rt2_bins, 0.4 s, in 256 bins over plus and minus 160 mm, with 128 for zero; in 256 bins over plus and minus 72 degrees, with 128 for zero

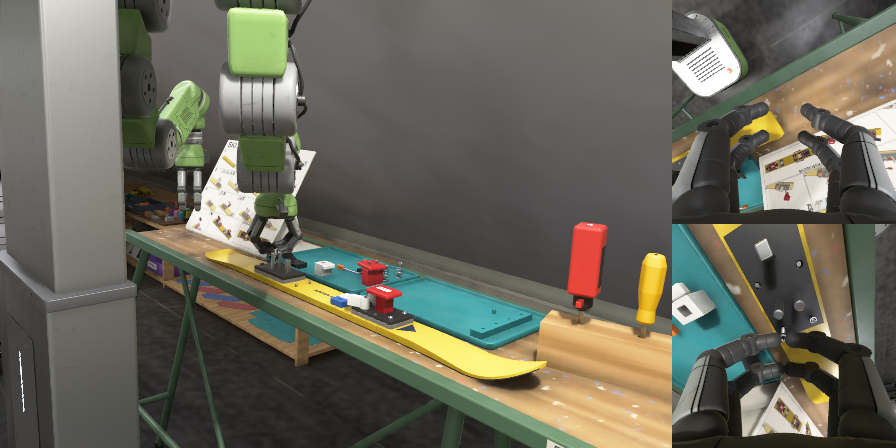R 401 211 908, 6 13 -99, -92 38 0, 3, tips 18 -10 130, 18 9 131, -18 7 130, -18 -7 130. L 327 465 988, 0 0 -100, 49 87 0, 35, tips 18 26 146, 18 -25 146, -18 -26 146, -18 25 146. Base. Camera -359 -856 1249, 65 73 -20, 75 -66 4

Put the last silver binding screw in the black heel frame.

0 128 128 122 128 128 128 254 128 128 128 128 128 128 128 128 128 128 128 128 128 128 128 128 128 128 184 128 128 128 128 128 128 128 128 128 128 128 128 128 128 128
